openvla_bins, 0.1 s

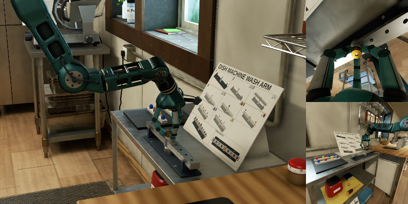R 58 103 1491, -1 96 29, -68 21 -70, 28, tips 0 -22 153, 20 11 153, -20 11 152. Base. Camera 621, 1 -96 -29

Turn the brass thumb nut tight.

128 128 128 128 91 117 62 128 128 128 128 128 128 128 128 128 128 128 128
